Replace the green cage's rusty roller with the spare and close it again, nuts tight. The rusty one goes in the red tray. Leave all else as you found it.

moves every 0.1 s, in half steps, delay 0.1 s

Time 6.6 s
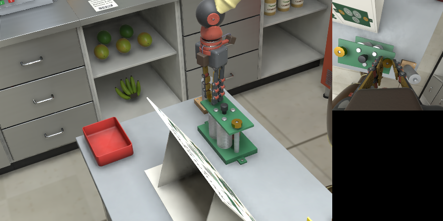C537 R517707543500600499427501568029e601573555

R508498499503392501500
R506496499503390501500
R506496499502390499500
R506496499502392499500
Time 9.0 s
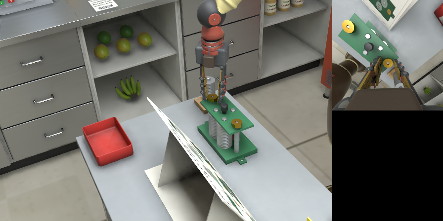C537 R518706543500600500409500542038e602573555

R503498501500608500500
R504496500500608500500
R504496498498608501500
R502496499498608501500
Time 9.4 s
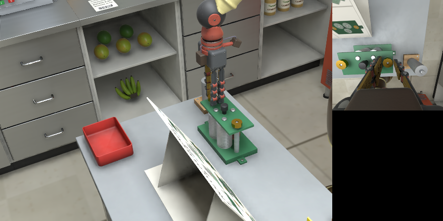C537 R518707543500600500469500595038e601573554

R503498501499608498500
R503498501499610498500
R502496499498610501500
R502496499499608503500
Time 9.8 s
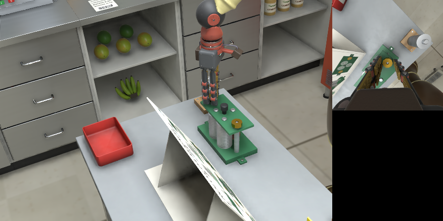C537 R518707543501600500549500587038e601573555

R504496500500608500500
R504496500499608498500
R502496499498608501500
R502498499498608501500
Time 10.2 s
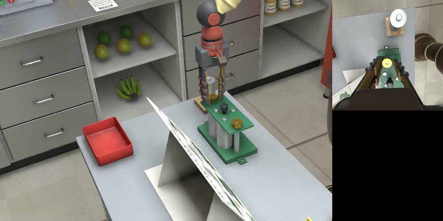C537 R518706543500600500597500523038e601573555

R503496501500602500482
R503496501500566500500
R502496499500528500500
hold
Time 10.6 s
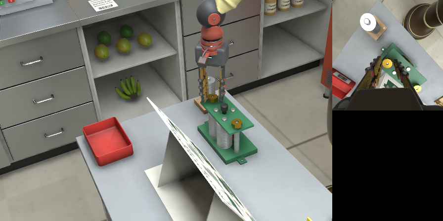C537 R518706543500600500593500463038e601573555

hold
hold
hold
hold
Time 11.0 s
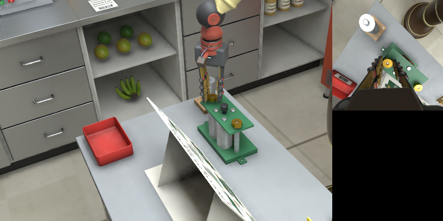C537 R518706543500600500592500462030e601573555

hold
R504498498500456500500
R504496498500414500500
R504496498500400500500
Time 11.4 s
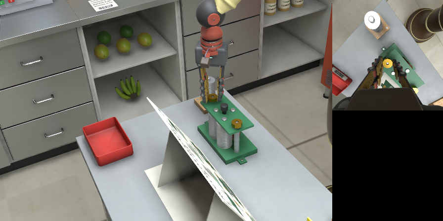C537 R518706543500600500599500484030e601573555

R504496498500398500500
R504496500500398500500
R504496500500400500500
R506496499501400502500
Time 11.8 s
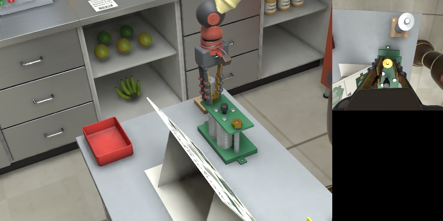C537 R518706543500600500587500549030e601573555

R506496499503398501500
R504496500502398499500
R502496499502398499500
R502496499500398500500
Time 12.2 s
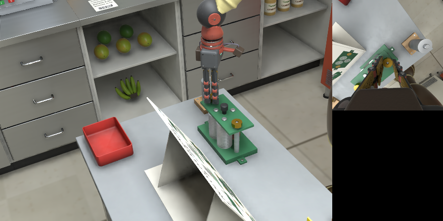C537 R518706543500600500519500598029e602573555

R502496499500398500500
R504498498502398499500
R504498498503398501500
R504498498501398502500
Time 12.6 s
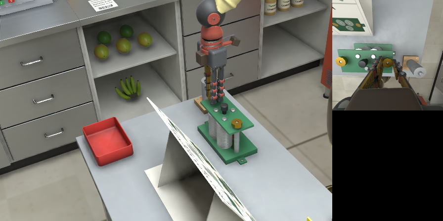C537 R518706543500600500445500583029e601573555

R504498498501400502500
R504498498501400502500
R504498498501398502500
R505498498501398502500
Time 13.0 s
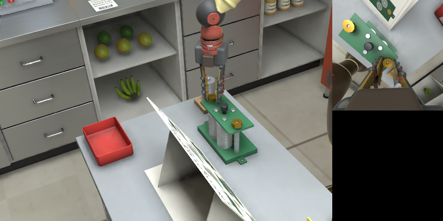C537 R518706543500600500402500522029e601573555

R505498498501398502500
R505498498501398502500
R505498498501398502500
R505498498501398502500
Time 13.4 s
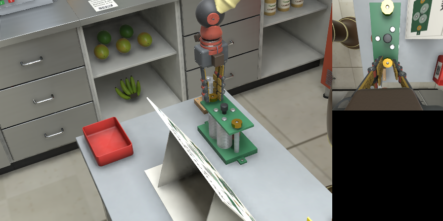C537 R518706543500600500415500447029e601573555

R505498498500398500500
R507498497500398500500
R508498499501406502510
R508498499500444500509
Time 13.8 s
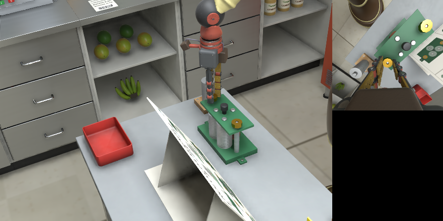C537 R517706543500600500476500403029e601573555

hold
R508498499502502499500
R506498499500512500500
R503496501500548500500
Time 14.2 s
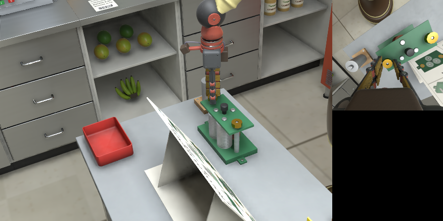C537 R518706543500600500490500401038e602573555

R501496502500588500500
R502498499500606500500
R502498499500610500500
R502496499498610501500
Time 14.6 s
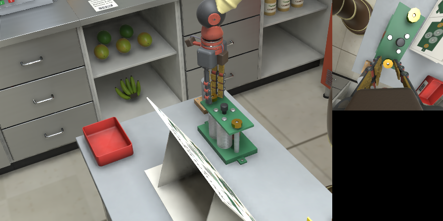C537 R518706543500600500432500427038e602573555

R502496499498608501500
R503496501500608500500
R503496501500608500500
R502496499500608500500
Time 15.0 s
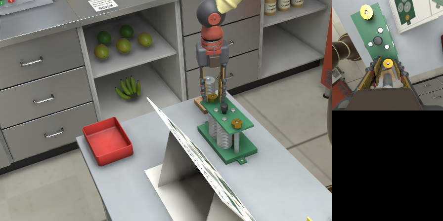C537 R518706543500600500400500501038e602573555

R504496498500608500500
R502496499498608501500
R503496501498610501500
R503498501499610498500
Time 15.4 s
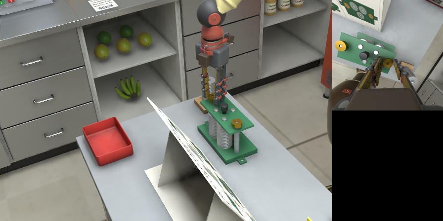C537 R518706543500600500433500574038e602573555

R503498501499608498500
R502496499500608500500
R502496499498608501500
R504496498498608501500
